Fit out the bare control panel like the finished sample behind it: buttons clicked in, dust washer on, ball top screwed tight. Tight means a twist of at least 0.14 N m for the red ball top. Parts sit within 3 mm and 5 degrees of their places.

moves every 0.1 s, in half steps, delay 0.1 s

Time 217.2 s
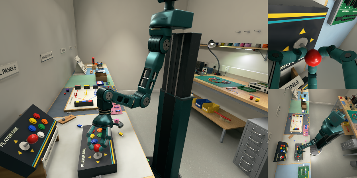C519 R462620374482568429483426434027t500479651i520511651m481511652e514590445

R509500495498604498500
R507500493498604498500
R505500491500604498500
R505500489500606498500
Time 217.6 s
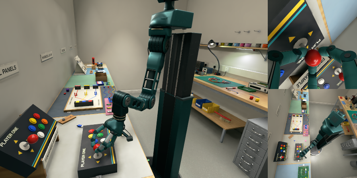C519 R463620374436567463442426466027t500479651i520511651m481511652e522591443

R503500490500606500500
R501500490498606500500
R499500488498606500500
R495500489498604498500
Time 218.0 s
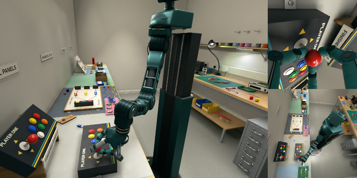C519 R463620373428567520435426518027t500479651i520511651m481511652e520584426

R495500491498600498500
R493500491498596500500
R493500493498584500500
R493500495498568500500
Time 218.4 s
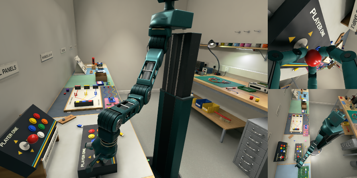C519 R462620373460567563465426557027t500479651i520511651m480511652e510567408

R496498497498544500500
R498498496498518500500
hold
hold
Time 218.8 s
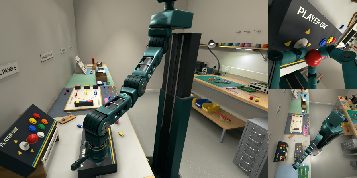C519 R462620373479567571481426564028t500479651i520511652m481511652e502554400

R500500498t500505498i490495495m511494495
R500500498500494500500t500502500i497498499m503498499
R500500498500488498500t500499500i501500500m499500500
R502500500500480500500t500499500i501501500m499501500
